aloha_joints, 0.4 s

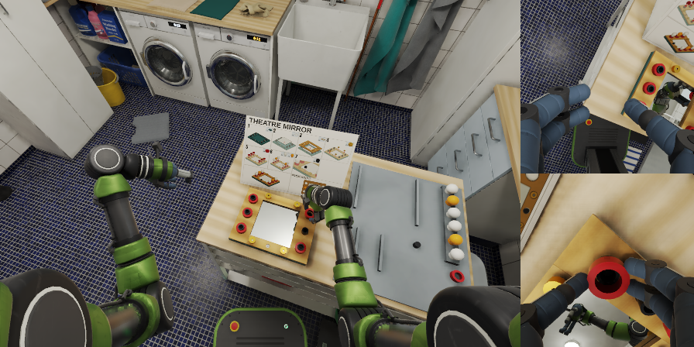R joints 0 -2 90 21 -54 145, 505 -190 63, -2 -1 -100, -89 -46 2, 32, tips 0 -25 145, 12 24 147, -12 24 146. L joints 21 5 115 59 -109 94, 510 250 287, 28 -19 -94, 5 -98 21, 32, tips 0 25 146, 12 -24 147, -12 -24 146. Torso joints 815. Base. Head 0 57. Camera 103 1 967, 54 0 -84, 0 -100 0
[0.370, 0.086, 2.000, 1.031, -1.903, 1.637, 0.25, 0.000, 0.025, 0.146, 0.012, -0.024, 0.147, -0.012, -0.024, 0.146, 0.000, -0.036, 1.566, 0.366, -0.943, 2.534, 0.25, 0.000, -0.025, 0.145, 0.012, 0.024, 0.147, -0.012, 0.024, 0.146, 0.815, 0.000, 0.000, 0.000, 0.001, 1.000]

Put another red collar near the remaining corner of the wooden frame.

[0.370, 0.086, 2.000, 1.031, -1.903, 1.637, 0.25, 0.000, 0.025, 0.146, 0.012, -0.024, 0.147, -0.012, -0.024, 0.146, -0.001, -0.038, 1.561, 0.367, -0.936, 2.533, 0.13, 0.000, -0.020, 0.144, 0.012, 0.019, 0.146, -0.012, 0.020, 0.145, 0.815, 0.000, 0.000, 0.000, 0.000, 1.000]
